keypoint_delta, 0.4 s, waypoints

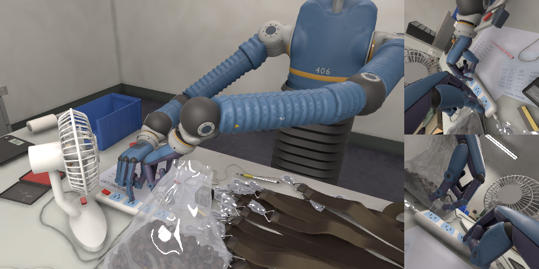R -175 516 637, -11 82 -56, -39 -55 -73, 0, tips 22 47 90, 15 42 142, 6 35 80, -9 31 71. L -81 479 590, 1 97 -24, 90 -11 -42, 7, tips 17 -27 145, 15 -60 143, 7 -37 72, -9 -36 58. Camera 1300, 1 46 89, 100 -2 0

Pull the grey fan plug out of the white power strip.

R499513497502503505501504504t500500500i501494498m500500501r500500501 L535519518493500503505499497t502462493i505539479m500500497r500500500
